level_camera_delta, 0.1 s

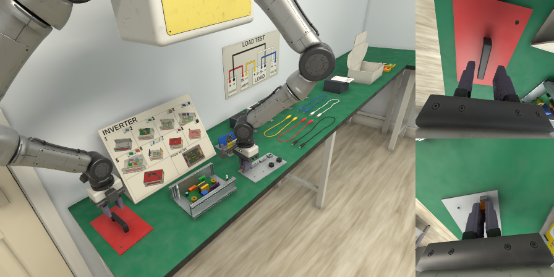R 89 659 859, 0 100 0, -60 0 80, 8. L -375 614 629, 1 100 -1, 68 0 73, 34. Base. Camera 694, -5 52 86, 100 10 0

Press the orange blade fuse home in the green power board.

R500493500500500500492 L500500500
